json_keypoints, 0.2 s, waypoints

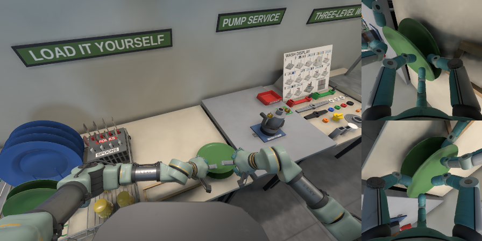R 447 -225 842, 41 29 -87, 71 50 50, 43, tips 0 -30 133, 25 15 132, -25 15 133. L 448 -130 811, 44 -58 -68, -66 31 -69, 28, tips 0 22 147, 19 -11 146, -19 -11 147. Base. Head 0 46. Camera 106 -2 1473, 70 0 -72, 0 -100 0
{"right": {"points": [397.6, -260.1, 945.4, 424.4, -240.8, 825.8, 468.9, -209.5, 857.3], "thumb": [0.0, -29.7, 132.6], "index": [25.1, 14.7, 132.2], "middle": [-25.5, 15.1, 132.6]}, "left": {"points": [395.8, -60.2, 893.1, 432.8, -122.8, 794.6, 464.2, -137.7, 827.6], "thumb": [0.0, 22.0, 146.9], "index": [18.7, -10.9, 146.4], "middle": [-19.3, -11.1, 146.7]}, "base": [0.0, 0.0, 0.000], "head": [-0.001, 0.798]}

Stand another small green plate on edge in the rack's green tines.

{"right": {"points": [398.1, -260.8, 945.7, 425.2, -240.4, 826.6, 468.2, -209.9, 857.3], "thumb": [0.0, -27.7, 131.3], "index": [25.6, 14.8, 132.4], "middle": [-25.1, 15.1, 132.5]}, "left": {"points": [402.6, -67.2, 887.3, 442.8, -131.2, 792.2, 468.0, -143.2, 818.6], "thumb": [0.0, 16.0, 146.9], "index": [14.7, -8.9, 146.4], "middle": [-15.3, -8.1, 146.7]}, "base": [0.0, 0.1, 0.000]}
